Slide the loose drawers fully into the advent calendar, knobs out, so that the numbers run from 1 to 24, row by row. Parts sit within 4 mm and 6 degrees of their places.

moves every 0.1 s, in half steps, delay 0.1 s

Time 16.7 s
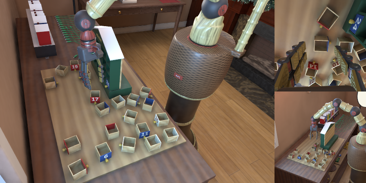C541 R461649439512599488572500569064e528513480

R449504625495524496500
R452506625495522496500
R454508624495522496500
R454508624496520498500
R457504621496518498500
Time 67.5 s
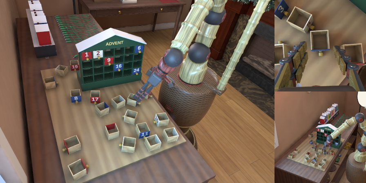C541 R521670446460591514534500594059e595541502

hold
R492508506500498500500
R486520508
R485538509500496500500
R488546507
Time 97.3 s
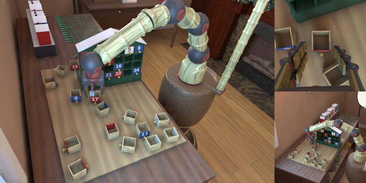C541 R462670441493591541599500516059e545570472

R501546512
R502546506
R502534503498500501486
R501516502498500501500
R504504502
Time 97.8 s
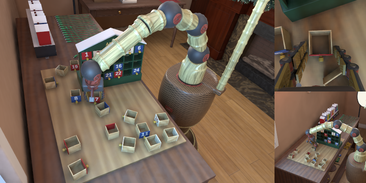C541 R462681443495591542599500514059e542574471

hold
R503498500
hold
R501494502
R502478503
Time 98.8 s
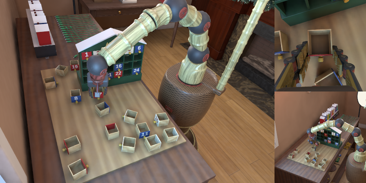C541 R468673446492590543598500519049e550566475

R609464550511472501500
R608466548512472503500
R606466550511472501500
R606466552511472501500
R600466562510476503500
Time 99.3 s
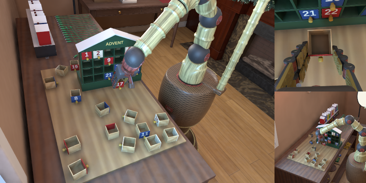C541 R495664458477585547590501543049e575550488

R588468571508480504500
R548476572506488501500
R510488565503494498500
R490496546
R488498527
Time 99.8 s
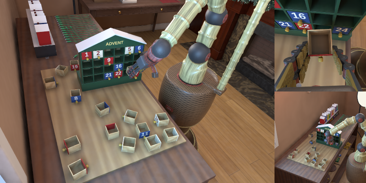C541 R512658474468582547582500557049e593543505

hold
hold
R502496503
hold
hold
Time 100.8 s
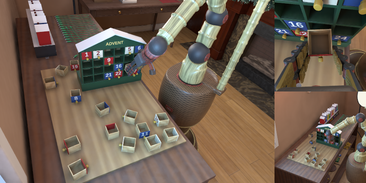C541 R510658479468582547583500556049e594543507

R503504510
R502502509499502498500
R497496510495506496500
R494494512492508496500
R493494513492508496500
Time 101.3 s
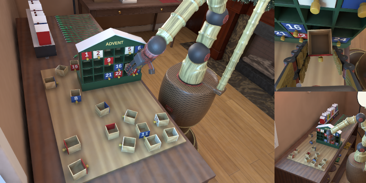C541 R509658481470583546584500555049e594542507

R494494512495510496500
R493494510495510496500
R493494510495508496500
R494492512492508496500
R493494510493508498500
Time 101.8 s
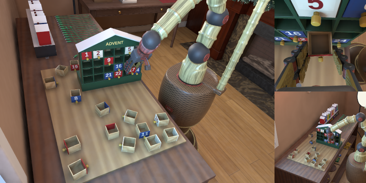C541 R507657483476587543587500549049e593542508

R493494510493508498500
R495494509495506496500
R495492509493506498500
R496496508
R496496505497502500500
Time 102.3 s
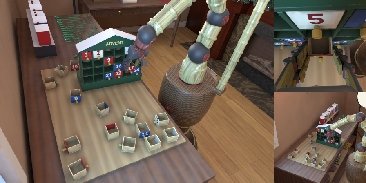C541 R505656485481590539590500543049e593542509

hold
hold
R500498503500500500510
hold
hold
hold
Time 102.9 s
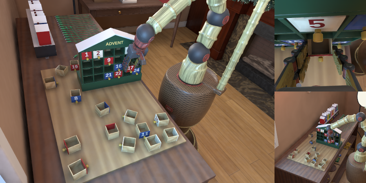C541 R505656485482590538590500543049e592541509

hold
hold
R501496502
R507496490
R515498473
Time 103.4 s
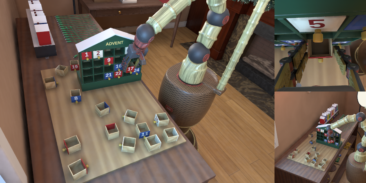C541 R505656485482590538590500543059e592541509

R521500459
R525500453
R526498468
R524496489
R521496514
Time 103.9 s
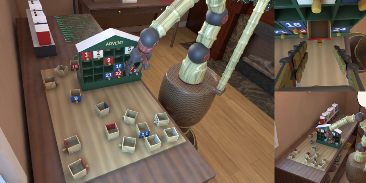C541 R510656476481590539590500543059e592542507

R516496528500500500500
R505496536
R492498542
R484496542
R486498538
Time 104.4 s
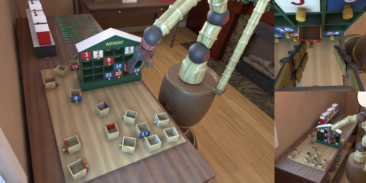C541 R512656482481590539590501543059e596541511

R491496527
R493498518
R497496510
R499498506
hold
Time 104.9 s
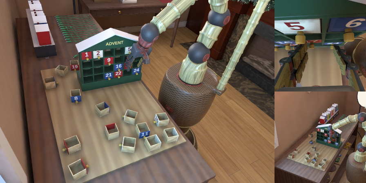C541 R510656488481590539590500543059e597541512

hold
R508498484
R514498462499498498500
R508504436495480494500
R495512421493458488500
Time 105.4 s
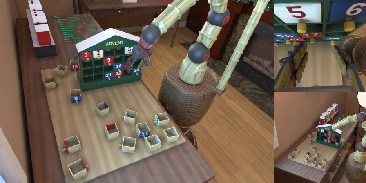C541 R511656483481591538590500544059e596541511

R476516420489440486500
R465516428488432484500
R458514439487426487500
R457514444488424491500
R457512447488424497500
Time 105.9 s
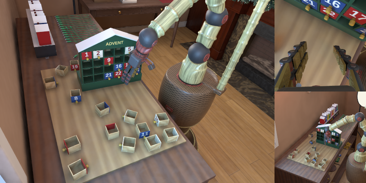C541 R504661464477595519552496585059e591542507

R460512448489424499500
R459514446490424503500
R459514446492424506500
R456514446493426510500
R455514444493426513500
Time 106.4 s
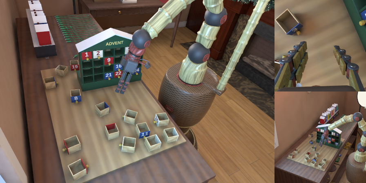C541 R493665450472596495489502599059e586543504

R454516440493430518500
R454514440495436519500
R460512448497452515500
R467508460496470511500
R481504479498484507500
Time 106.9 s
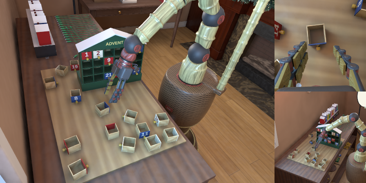C541 R482669435468592476441501581059e577546500

hold
hold
hold
hold
R500498500
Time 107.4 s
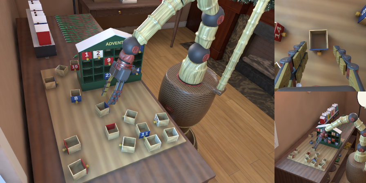C541 R480670434467591474437500578059e575547499

R502498499
hold
hold
R501496502
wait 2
R495506494
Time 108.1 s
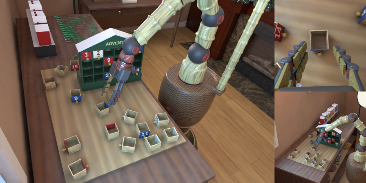C541 R480670433467591474437500578059e575547498

R490518490499500498500
R489538489
R491548492
R498546497
R501532502498500501486
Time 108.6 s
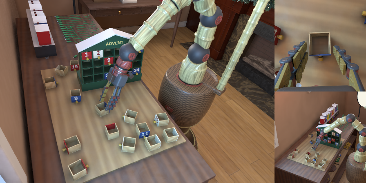C541 R478678430468591473437501578059e570550495

R502516503
hold
R501500502
hold
hold
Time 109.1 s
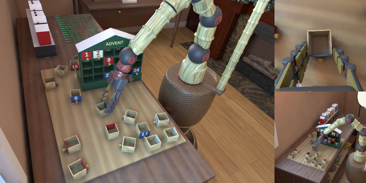C541 R478682431467591473437501578050e568552494

R501494502
R502476503500502500500
R504454505500510500494
R505436514500526503500
R509428521498542504500
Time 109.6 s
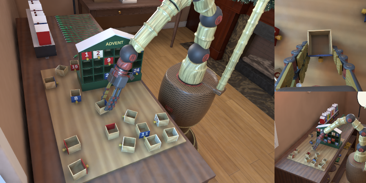C541 R478677431466590474441501581049e570550495

R512430529499554506500
R513432530499562506500
R513436533500568507500
R512434536499572508500
R515434539500576510500
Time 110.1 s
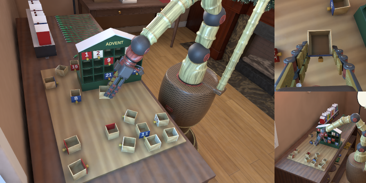C541 R482660438453588494488500599049e582545499

R516432541502578509500
R516432541503578508500
R517432542503578508500
R518432547506578508500
R515430556506576505500
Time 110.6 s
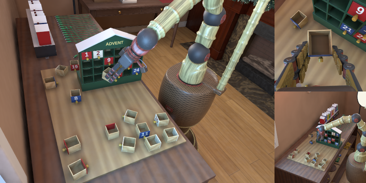C541 R486644448454584527553501585049e586545498

R506436564505566504500
R492454569504544502500
R486476564504524502500
R487490545503510500500
R493494523
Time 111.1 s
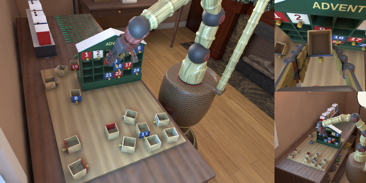C541 R485633463467582547583501556049e583544497

R497498510
hold
hold
R501496502
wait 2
R502496503
hold
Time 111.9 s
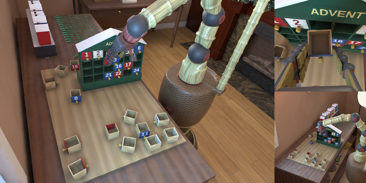C541 R484632465467582547583501556049e582544498

hold
hold
R499496506
R497498510
R496498511499500498500
R497498512
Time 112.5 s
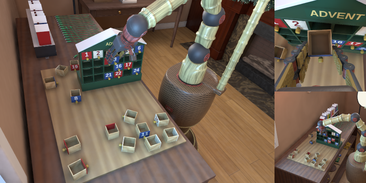C541 R484632466468582547583500556049e582544498

R494496512497500500500
R497498512497500500500
R501500512
R504502512
R500500510498502497500
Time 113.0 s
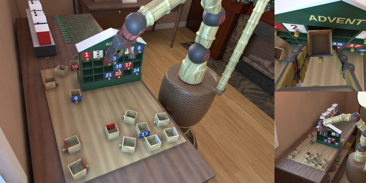C541 R483633468468583546583501556049e583544499

R497496510495506496500
R494494512494510495500
R494494512494510495500
R494494512494510495500
R494494512495508496500
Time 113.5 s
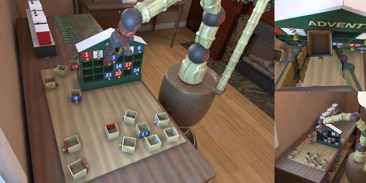C541 R482632470473586543585501552049e582544500

R494494512495508496500
R494494512495508496500
R495494509495508496500
R495494509494508495500
R493494510492508496500
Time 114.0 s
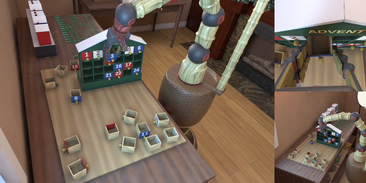C541 R480631472479589540589501546049e579544501

R495494509493506498500
R499496506497504500500
hold
hold
R501496502500500500510
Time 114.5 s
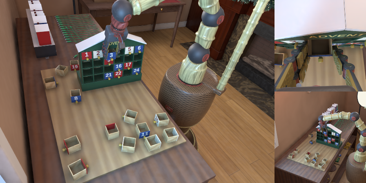C541 R479631473482591537590501543049e578544501

hold
hold
hold
hold
hold
R505498494
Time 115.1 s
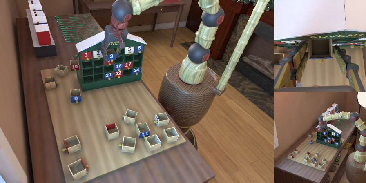C541 R479631473482591537590501543059e578544501

R513498477
R521498461
R525498453
R525498461
R527496482
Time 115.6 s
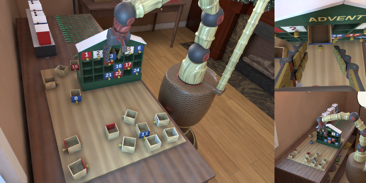C541 R482631465482591538590501543059e578544499

R525496506
R518494524500502497500
R508496534
R494498542
R487498545500500500500
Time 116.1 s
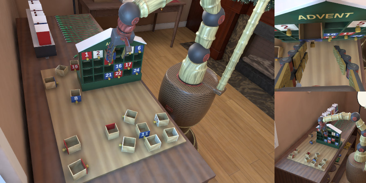C541 R486631468483591538591499542059e581543500

R486498541
R489498531
R493498520
R496496511
Re499508498
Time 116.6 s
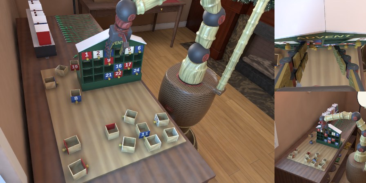C541 R483631476483591538591499542059e581543503

hold
hold
R509496485
R514500462
R497520437
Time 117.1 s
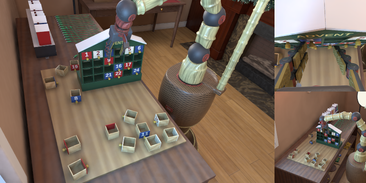C541 R484631474483591538591499542059e581543503

R467542424500502500500
R435562429500504500500
R414570440500506500500
R405572452498506501500
R405572455498506501500
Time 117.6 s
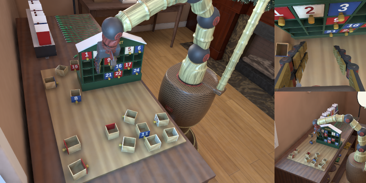C541 R471644456485591539592498539059e566551490

R406572456498506504500
R406572453498504504500
R409570454500504503500
R413564456
R432552467500502503500
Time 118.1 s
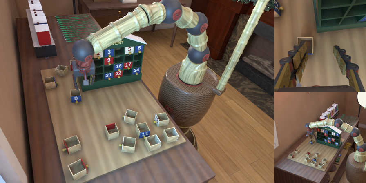C541 R447663444487591540594498534059e542571475

R453534478
R478512491
R493500498
R501494502
R501496502498500501500
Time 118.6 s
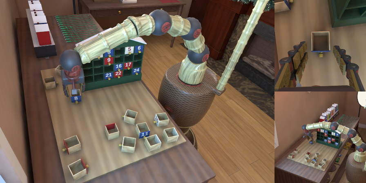C541 R438670440486591540594499534059e533583470

R501500502
R500508507500502500500
R500520513500502500500
R501534514498504501500
R503546510
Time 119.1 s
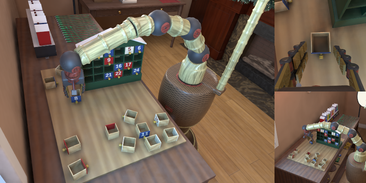C541 R437673441487591540595500532059e532584470

R504544505
R501534502500500500486
R503516500
R503504500
hold
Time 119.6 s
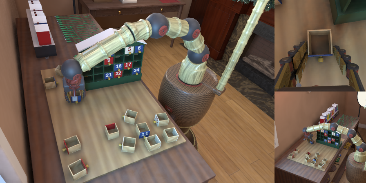C541 R437682442487591540595500531059e530587470

hold
hold
R503494500
R504476502
R510454503501498502494
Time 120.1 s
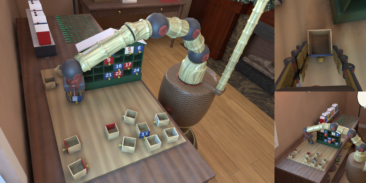C541 R437682442487591540595500531049e530587470

R530430507504494502500
R557420512507488502500
R579414515510484503500
R593418517511480504500
R599422517514480505500
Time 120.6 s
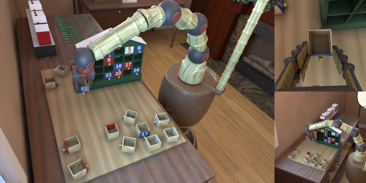C541 R449665444481589542592501540049e542573473

R599424520514480505500
R593424529511482504500
R582428541510484503500
R549448553506490501500
R511474557504496499500
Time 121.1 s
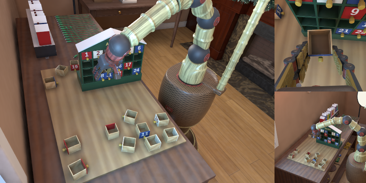C541 R472646452468583546583501555049e566554484

R490492546
R488498527502500499500
hold
R502496506
hold
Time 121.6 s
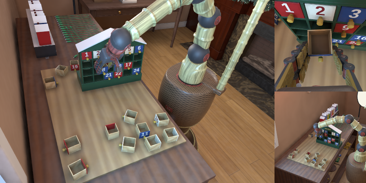C541 R471645459469583546583500556049e569551489

R501496502
hold
R499498506
R497498510
R495496514
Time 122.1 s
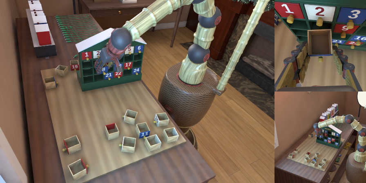C541 R471645460468583546583500556049e569551489

R497498512
R501500512
R503502510499500498500
R500498510496502498500
R496494508495506496500
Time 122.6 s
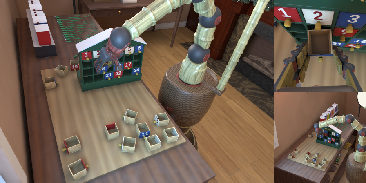C541 R470646462469583546583500556049e569551490

R495492509492510496500
R493492510492510496500
R493492510492508496500
R494492512495508496500
R495494509495508496500
